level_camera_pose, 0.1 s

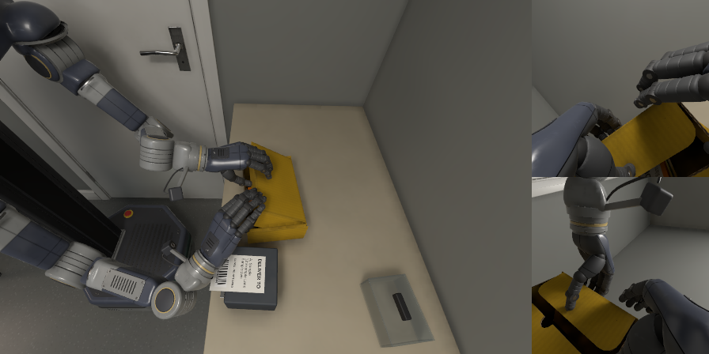R -17 486 264, 73 27 63, 8 -95 31, 85, tips 15 -3 124, 21 97 126, 4 97 126, -13 98 122, -27 97 106. L -7 485 353, 58 81 6, -80 59 -9, 43, tips 14 -20 124, 20 -78 126, 4 -79 125, -13 -79 122, -28 -75 109. Base. Camera 615, 3 80 60, 100 -3 0
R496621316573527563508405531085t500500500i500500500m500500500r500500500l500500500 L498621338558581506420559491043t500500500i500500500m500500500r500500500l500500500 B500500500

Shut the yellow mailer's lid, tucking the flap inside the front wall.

R496623316573527563508405531065t500512500i500489500m500489500r500489499l500489503 L498623338561579507421561491042l500498500
